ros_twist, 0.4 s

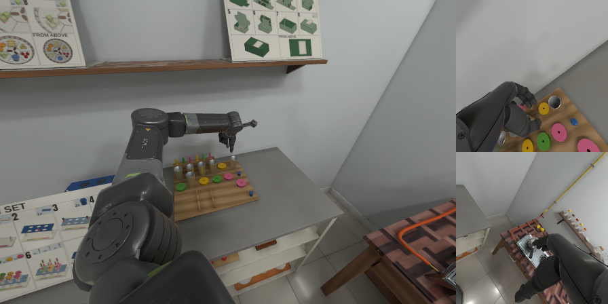R 354 -236 586, -1 1 -100, 100 0 -1, 96, tips 15 -12 123, 21 106 124, 4 106 125, -13 107 122, -28 104 102. L 493 583 204, 2 0 -100, -41 -91 -1, 30, tips 15 -25 124, 24 -69 125, 6 -69 126, -10 -40 66, -21 -39 60. Base. Head 50 35. Camera 52 67 661, 52 63 -58, 77 -64 0

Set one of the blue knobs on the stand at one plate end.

right_twist: {linear: {x: 0.000, y: -0.004, z: -0.001}, angular: {x: 0.00, y: 0.00, z: 0.00}}
right_gripper: {position: 0.096}
right_thumb: {thumb_x: 0.000, thumb_y: 0.000, thumb_z: 0.000}
right_index: {index_x: 0.000, index_y: 0.000, index_z: 0.000}
right_middle: {middle_x: 0.000, middle_y: 0.000, middle_z: 0.000}
right_ring: {ring_x: 0.000, ring_y: 0.000, ring_z: 0.000}
right_little: {little_x: 0.000, little_y: 0.000, little_z: 0.000}
left_twist: {linear: {x: 0.000, y: -0.003, z: 0.002}, angular: {x: 0.00, y: 0.00, z: 0.00}}
left_gripper: {position: 0.029}
left_thumb: {thumb_x: 0.000, thumb_y: 0.000, thumb_z: 0.000}
left_index: {index_x: 0.000, index_y: 0.000, index_z: 0.000}
left_middle: {middle_x: 0.000, middle_y: 0.000, middle_z: 0.000}
left_ring: {ring_x: 0.000, ring_y: 0.000, ring_z: 0.000}
left_little: {little_x: 0.000, little_y: 0.000, little_z: 0.000}
cmd_vel: {linear: {x: 0.064, y: -0.057}, angular: {z: -0.120}}
head: {pan: 0.00, tilt: 0.00}
